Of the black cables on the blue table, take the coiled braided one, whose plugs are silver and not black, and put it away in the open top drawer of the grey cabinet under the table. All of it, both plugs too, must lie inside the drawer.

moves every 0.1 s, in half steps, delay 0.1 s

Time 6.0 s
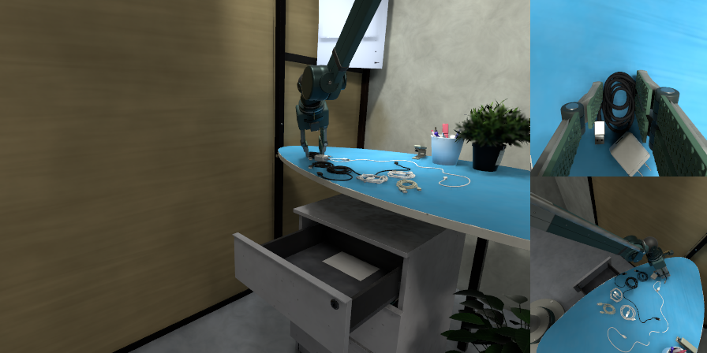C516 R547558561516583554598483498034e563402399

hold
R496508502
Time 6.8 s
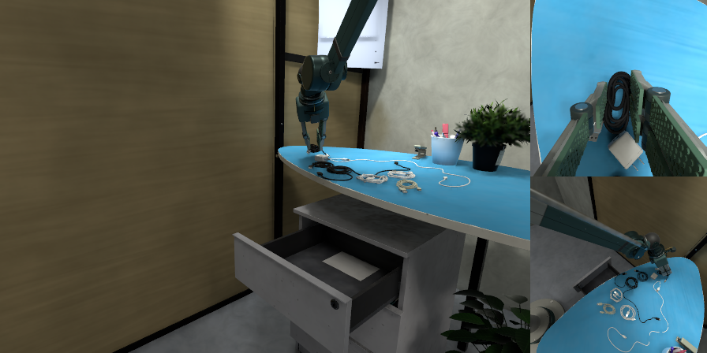C516 R547548562515583554599483498031e564396395

R500452500
R500468500
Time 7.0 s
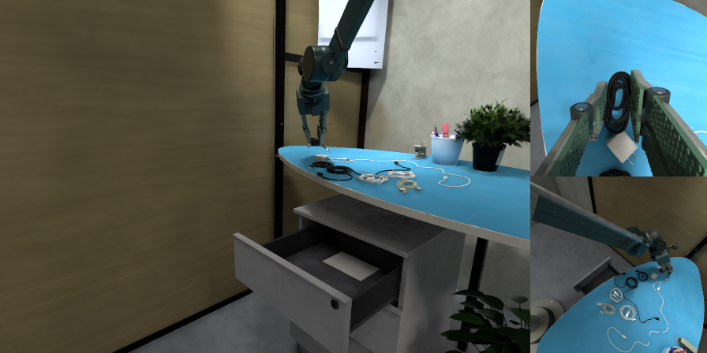C516 R547542562515583554599483498031e564392393

R500486500
R500496500
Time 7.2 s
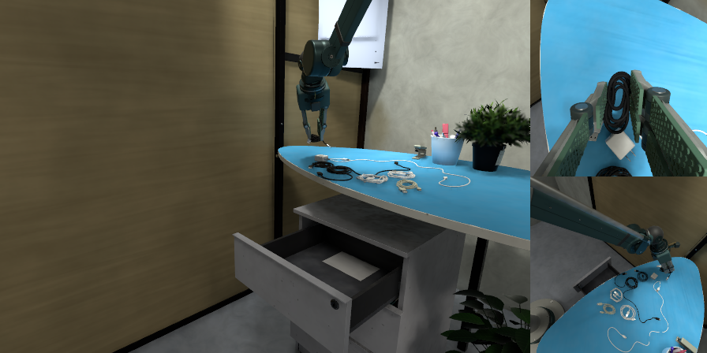C516 R547540562515583554599483498031e564391393

hold
hold
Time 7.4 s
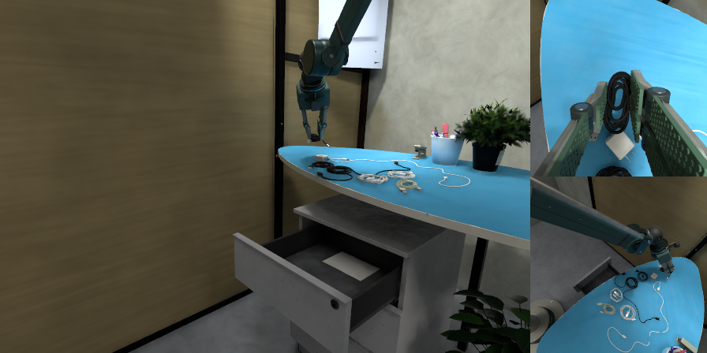C516 R547540562515583554599483498031e564391393

hold
hold
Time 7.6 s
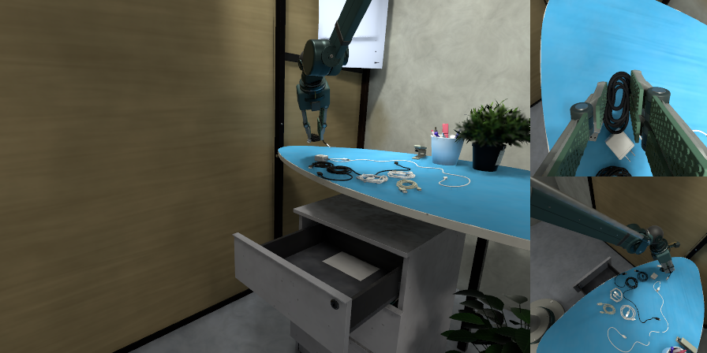C516 R547540562515583554599483498031e564391393

R495500482500504500500
R489498461500508500500
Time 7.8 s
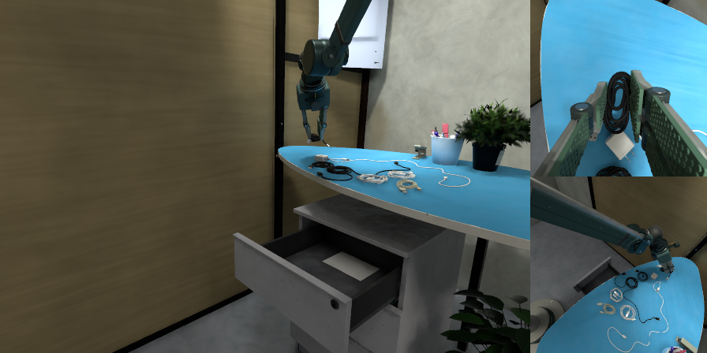C516 R546540560515583554599483497031e564390392

R481494433500512500500
R478496415498516500500
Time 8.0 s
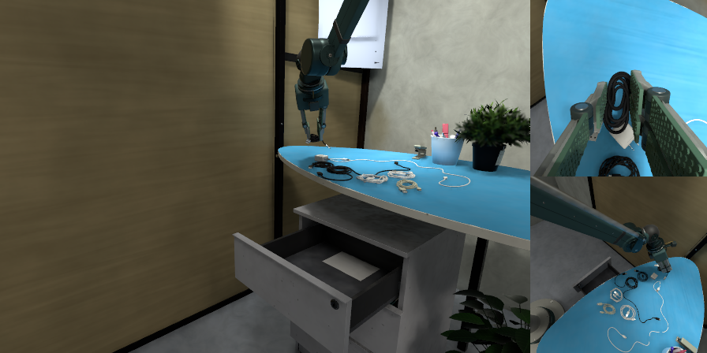C516 R545540553517582554598484493031e562386389

R473494404498520500500
R473494400498522498500
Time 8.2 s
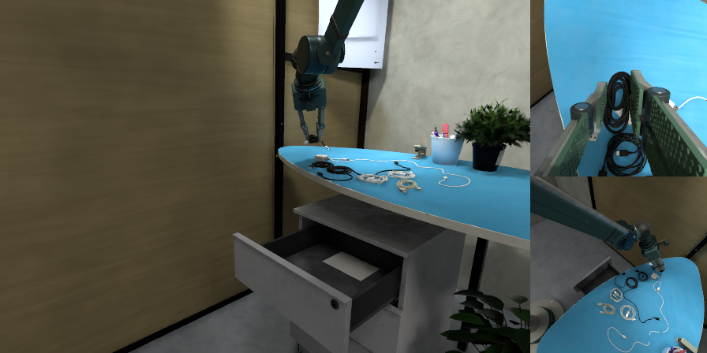C516 R542539543521582553598484486031e560381384

R470494396496522498500
R472494398496522500500
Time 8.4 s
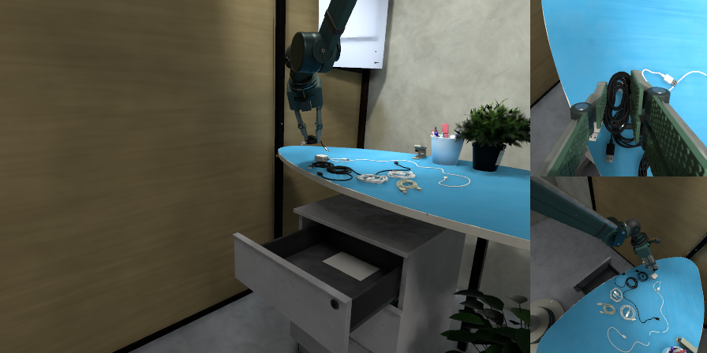C516 R539538531525582551596484478031e557377379

R473494400496520500500
R470494396494520498500
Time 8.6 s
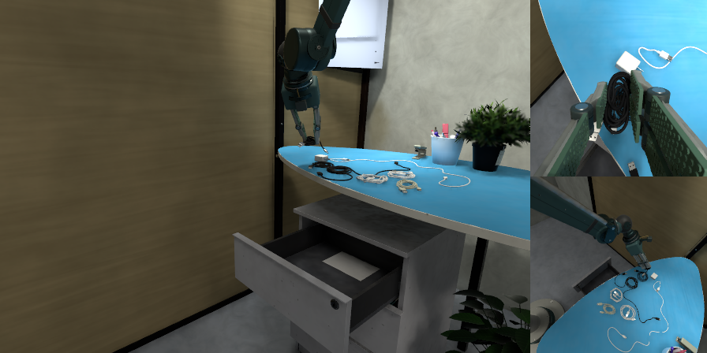C516 R536538520528582550595485471031e554372374

R472494398494522498500
R470494398496522500500
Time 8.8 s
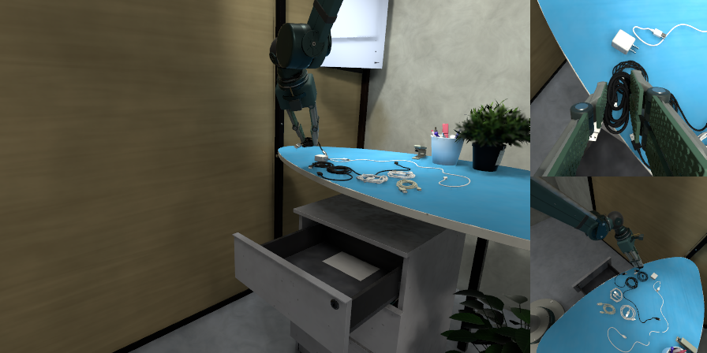C516 R533537508532582547592484464031e551369370

R470498398496522500500
R472502396494522500500
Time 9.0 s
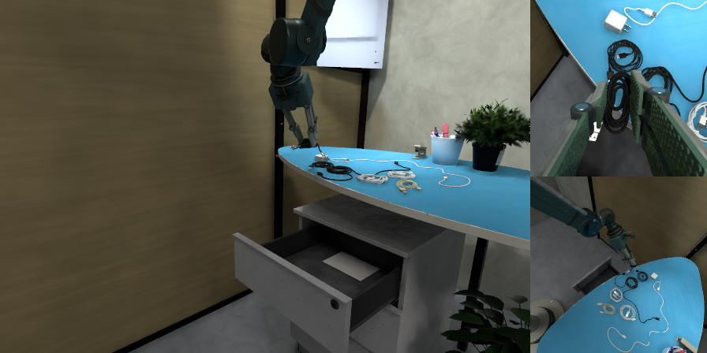C516 R529536497535582544589485457031e549366365

R472512398494524500500
R475524400494524500500
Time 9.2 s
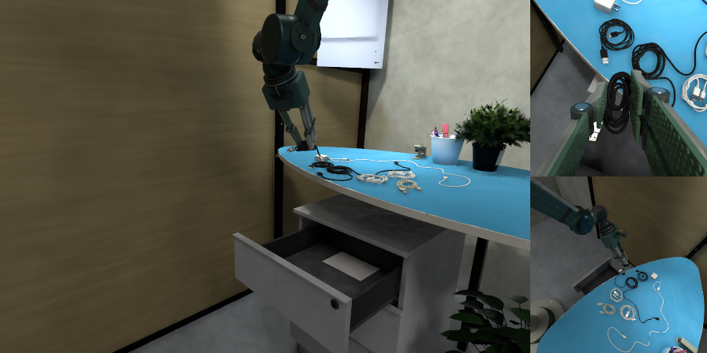C516 R527537485539583541585485450031e546364361

R477542407494524500500
R482558417494522502500
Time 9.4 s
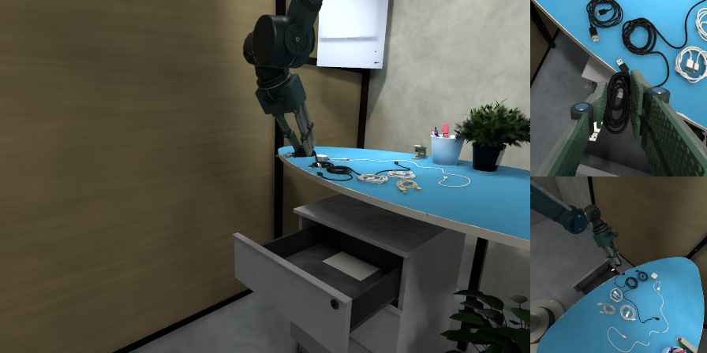C516 R524542475542583537581485443031e542364360

R487576431492522505500
R494588446490520505500
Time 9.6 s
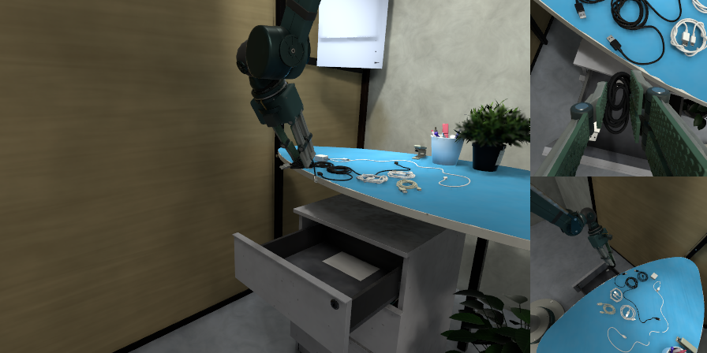C516 R523550467543584533576486437031e538368362

R498602468490516505500
R501604482492514505500
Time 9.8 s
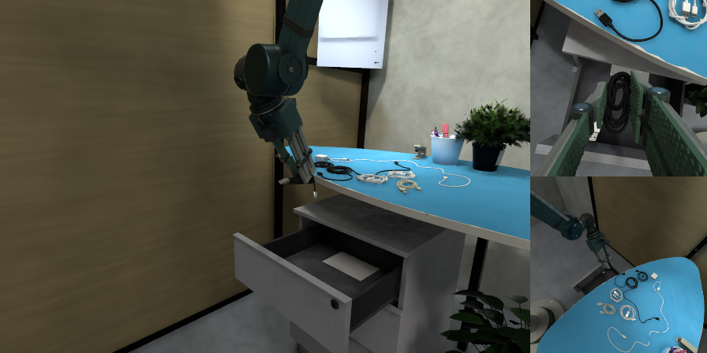C516 R523561463544585529573486433031e535374367

R506606494492512505500
R508606501492510507500
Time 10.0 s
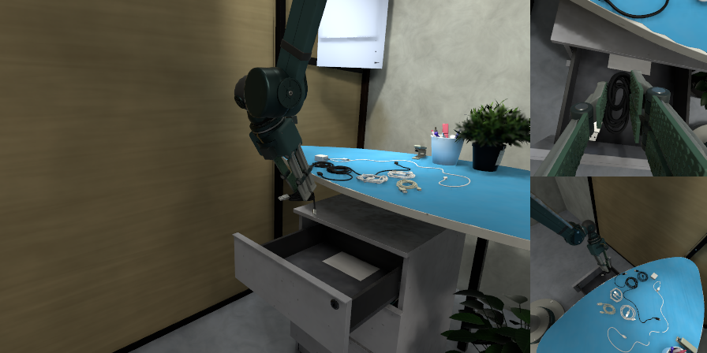C516 R523573462544586526570486430031e531383373

R511606507494508506500
R511604509494508506500
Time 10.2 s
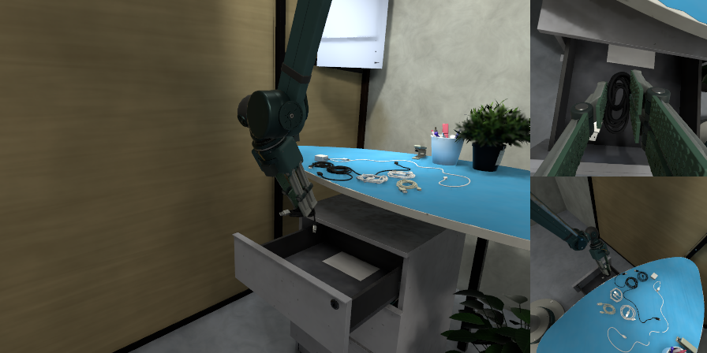C516 R525585463543587524568486428031e530392379

R509602509494508506500
R509600507496506506500
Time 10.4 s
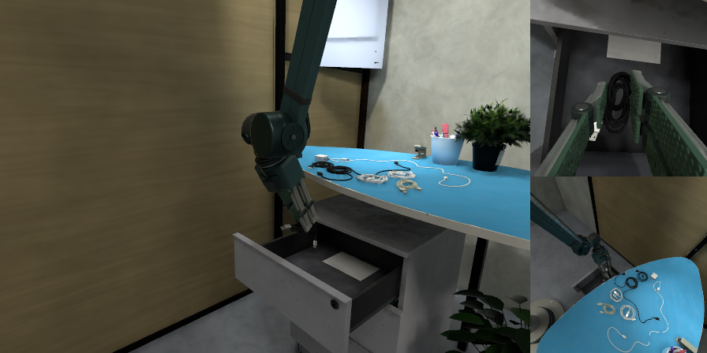C516 R526597464542588521566487426031e529401385

R509588507496504504500
R508574505496504504500
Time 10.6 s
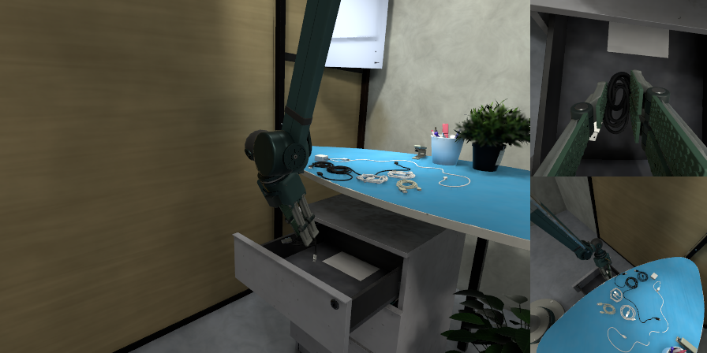C516 R527607465541589520565487425031e528410390

R506564504
R504558504498502502500
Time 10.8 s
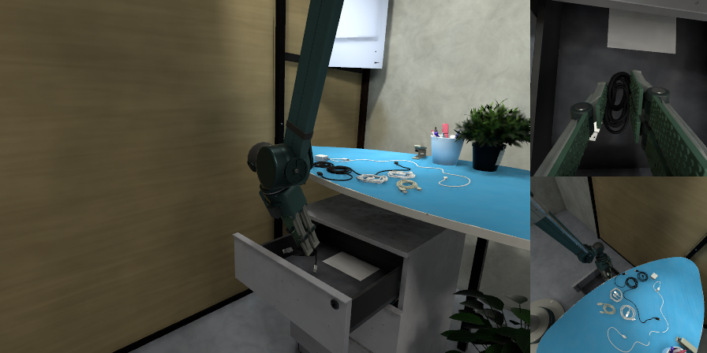C516 R528615465540590519565487425031e528416393

R504554506
R504552506
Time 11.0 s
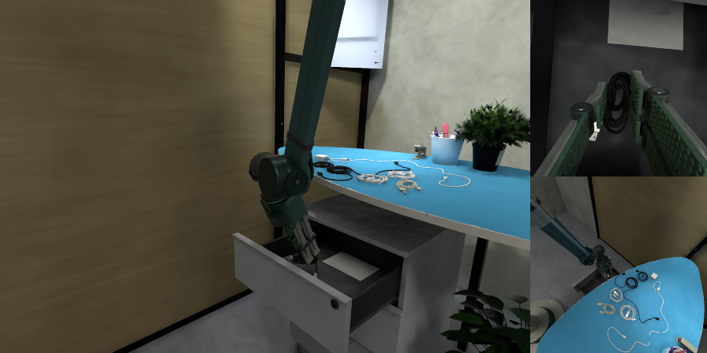C516 R528621466540590519564487424031e527422395

R504546504
R504536502
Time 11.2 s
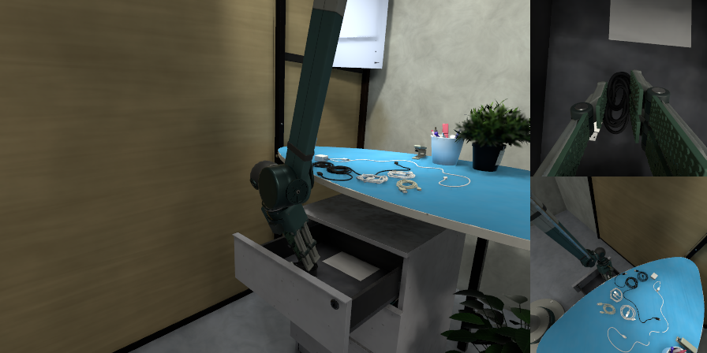C516 R529626466540590518564487424031e527427397

R502518500
R500504500
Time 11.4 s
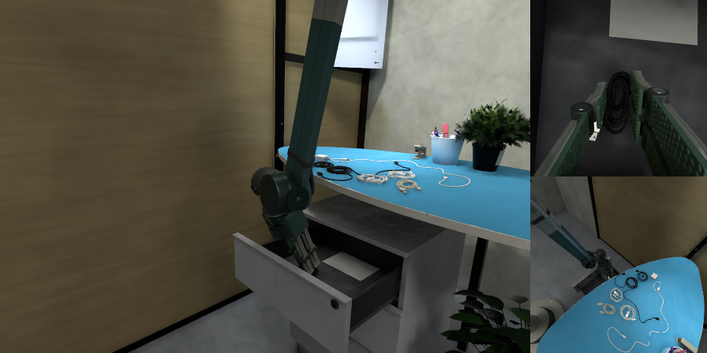C516 R529629466540590518564487424031e527429398

hold
hold
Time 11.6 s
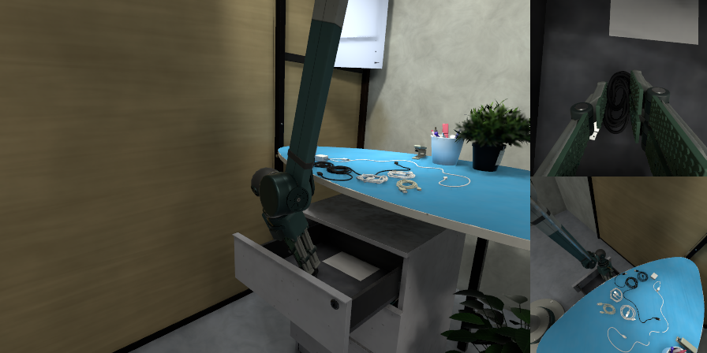C516 R529629466540590518564487424031e527429398

hold
R500500500500500500540
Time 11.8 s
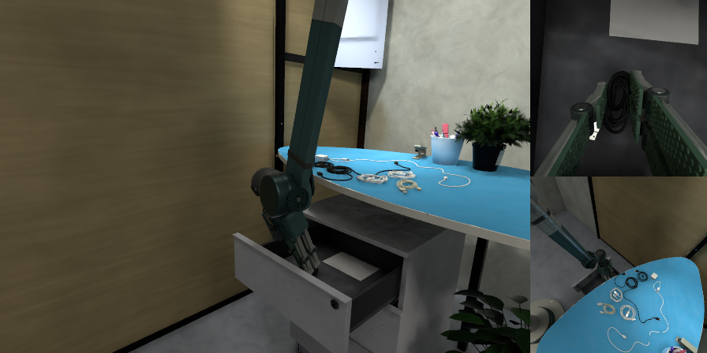C516 R529629466540590518564487424031e527429398

R500500500500500500540
R500500500500500500540
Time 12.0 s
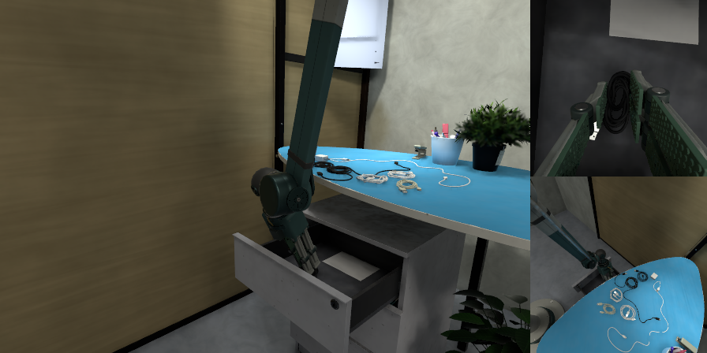C516 R529629466540590518564487424031e527429398

R500500500500500500540
R500500500500500500527
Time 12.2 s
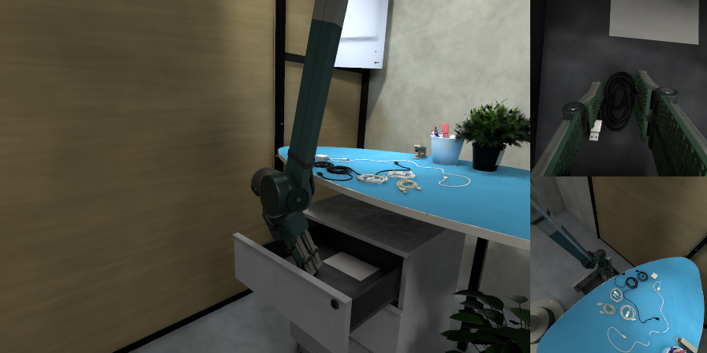C516 R529629466540590518564487424066e527429398

hold
hold
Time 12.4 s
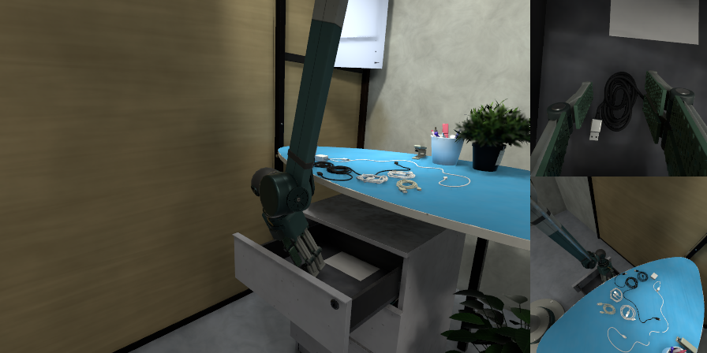C516 R529629466540590518564487424072e527429398

hold
R500490500
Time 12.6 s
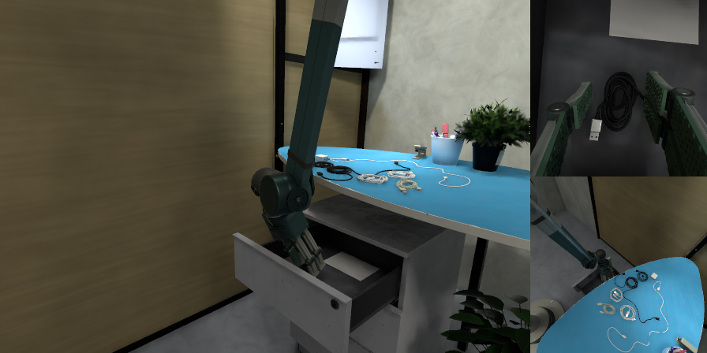C516 R529629466540590518564487424072e527429398

R500472500
R498454498
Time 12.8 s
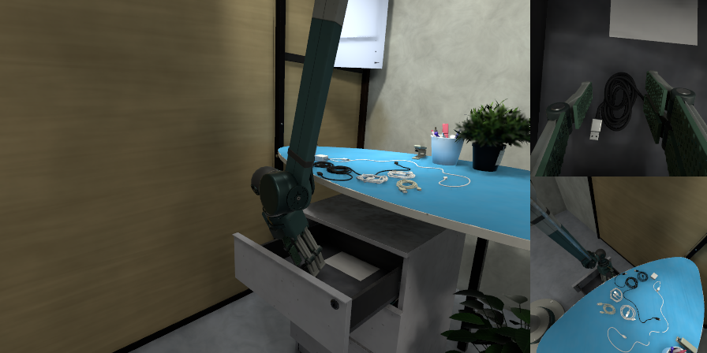C516 R529626466540590518564487424072e527426397

R496444496
R491434493
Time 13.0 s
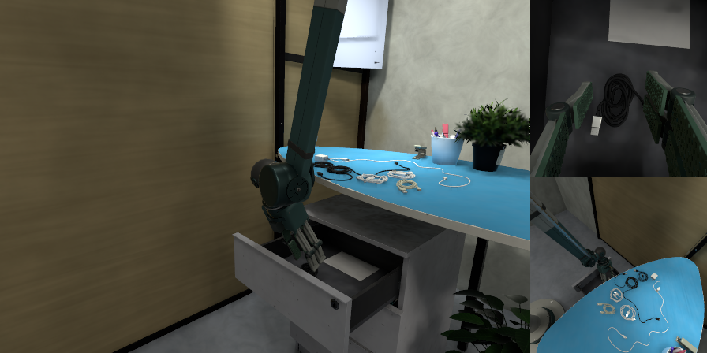C516 R528620466540590518564487424072e528420395

R483420487
R477410482
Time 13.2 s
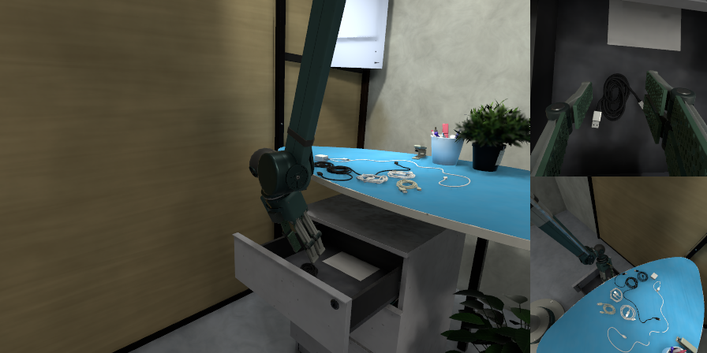C516 R527611464540590518564487424072e528412391

R476404480
R476404480
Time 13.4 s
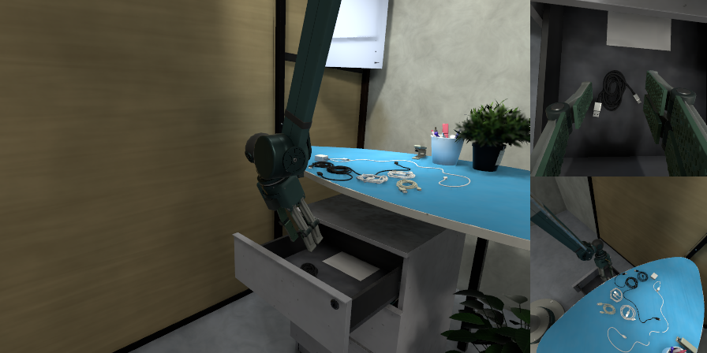C516 R524600462540590518564487424072e528403386

R476408480
R479424486
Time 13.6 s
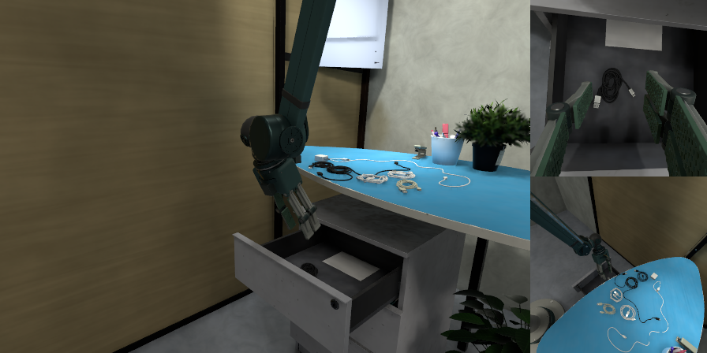C516 R521589460540590518564487424072e529394381

R485446489
R492470495
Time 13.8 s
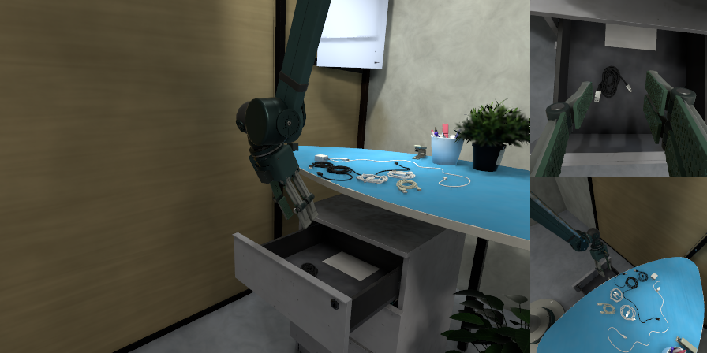C516 R520583459540590518564487424072e530389377

R498488498
hold
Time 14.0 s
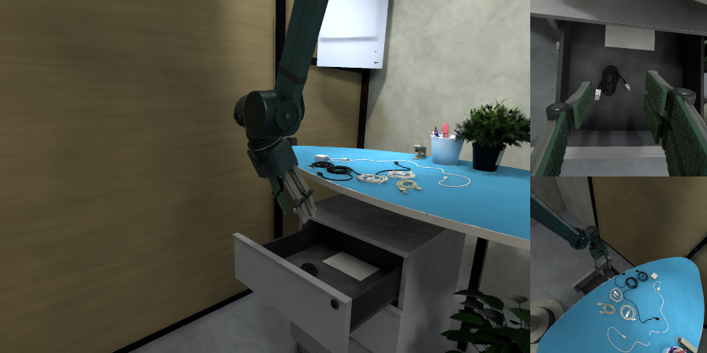C516 R519581458540590518564487424072e530388376

hold
hold
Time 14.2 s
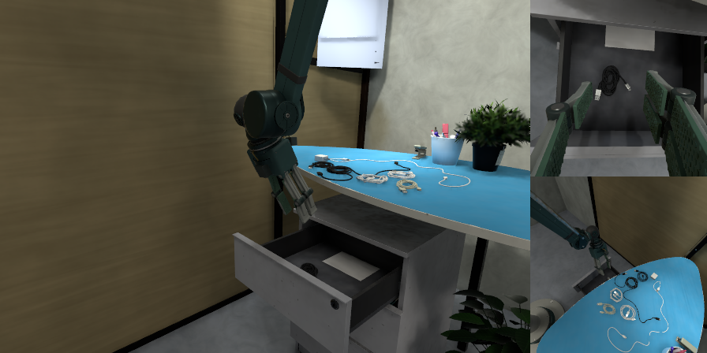C516 R519581458540590518564487424072e530388376

hold
hold
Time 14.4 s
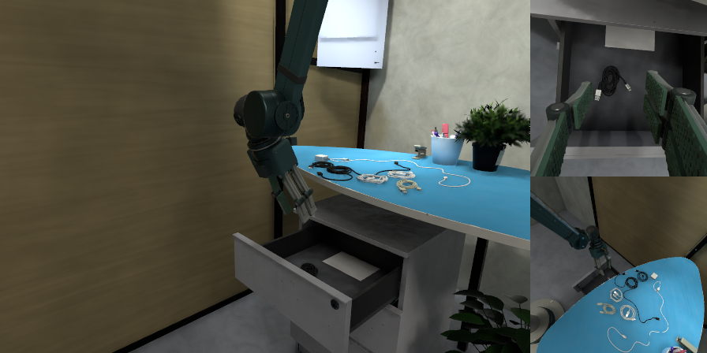C516 R519581458540590518564487424072e530388376

hold
hold
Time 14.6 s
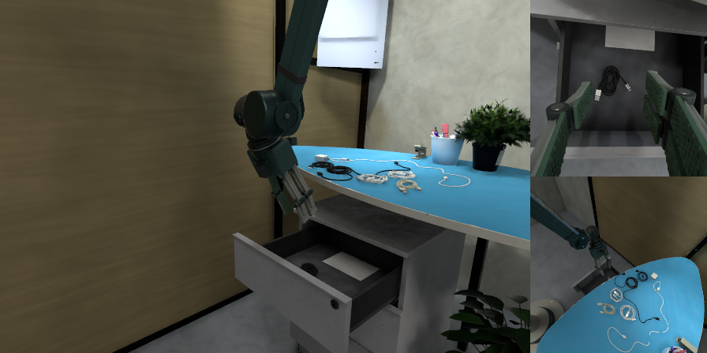C516 R519581458540590518564487424072e530388376

hold
hold
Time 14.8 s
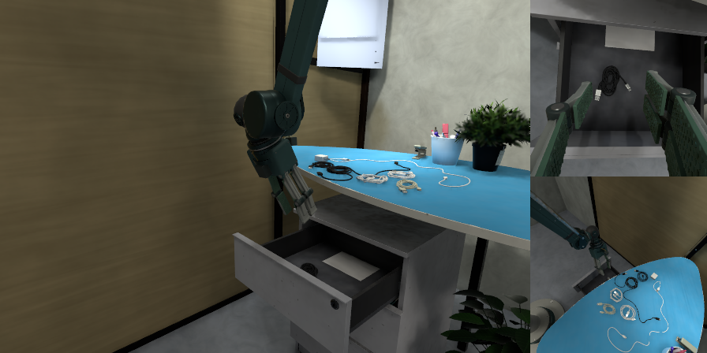C516 R519581458540590518564487424072e530388376

hold
hold
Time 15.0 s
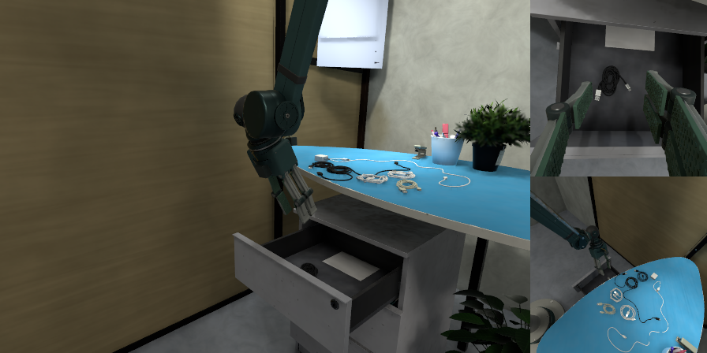C516 R519581458540590518564487424072e530388376

hold
hold
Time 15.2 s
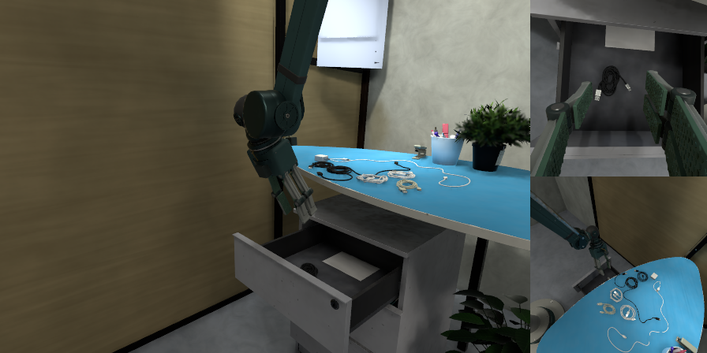C516 R519581458540590518564487424072e530388376

hold
hold
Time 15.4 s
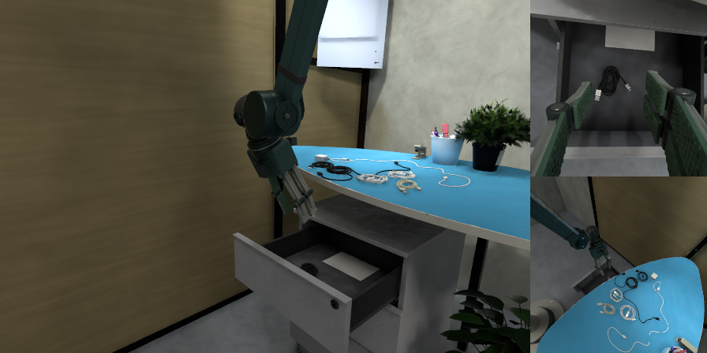C516 R519581458540590518564487424072e530388376

done
